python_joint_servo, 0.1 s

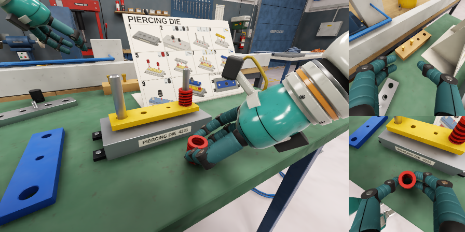R joints 85 61 -93 129 -141 32 -42, 396 -14 886, 30 63 -71, 90 -44 -1, 27, tips 0 -22 145, 12 22 146, -12 22 146. L joints 70 83 -55 99 -109 43 -61, 637 343 1029, 74 -18 -65, -23 -97 0, 44, tips 0 31 145, 12 -30 147, -12 -30 147. Torso joints 469. Base. Head 5 28. Camera 199 8 1048, 88 8 -47, 9 -100 0
right.servo_j([1.484, 1.069, -1.620, 2.254, -2.458, 0.565, -0.733])
right.gripper.move(0.027)
right.move_thumb(0.000, -0.022, 0.145)
right.move_index(0.012, 0.022, 0.146)
right.move_middle(-0.012, 0.022, 0.146)
left.servo_j([1.221, 1.441, -0.968, 1.722, -1.909, 0.743, -1.059])
left.gripper.move(0.044)
left.move_thumb(0.000, 0.031, 0.145)
left.move_index(0.012, -0.030, 0.147)
left.move_middle(-0.012, -0.030, 0.147)
torso.move(0.469)
base.move(0.000, 0.000, 0.000)
head.move(0.094, 0.484)

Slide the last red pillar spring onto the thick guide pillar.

right.servo_j([1.568, 1.080, -1.603, 2.292, -2.389, 0.610, -0.693])
right.gripper.move(0.012)
right.move_thumb(0.000, -0.011, 0.142)
right.move_index(0.012, 0.014, 0.144)
right.move_middle(-0.012, 0.015, 0.144)
left.servo_j([1.221, 1.442, -0.967, 1.722, -1.908, 0.742, -1.060])
